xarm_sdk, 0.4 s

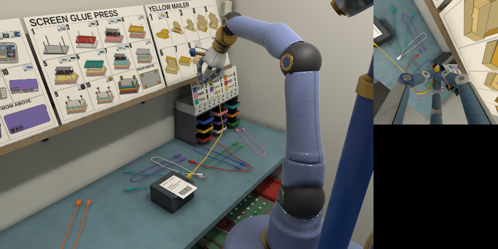R 564 -224 385, 49 -2 -87, 41 -88 25, 3, tips 0 -11 146, 5 2 142, -9 8 146. Base. Camera -129 665 759, 59 -67 -45, -75 -66 0
arm.set_servo_cartesian([564.3, -224.0, 385.0, 164.0, -25.1, 31.7])
arm.set_gripper_position(17)
arm.move_thumb(0.0, -11.4, 145.6)
arm.move_index(4.6, 2.4, 141.8)
arm.move_middle(-8.8, 7.9, 146.0)
base.move(0.0, 0.0, 0.0)

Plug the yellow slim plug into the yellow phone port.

arm.set_servo_cartesian([567.5, -261.1, 317.8, 163.2, -26.8, 32.0])
arm.set_gripper_position(0)
arm.move_thumb(0.0, -1.4, 140.6)
arm.move_index(-0.4, 0.4, 138.8)
arm.move_middle(3.2, -2.1, 138.0)
base.move(0.0, 0.1, 0.0)
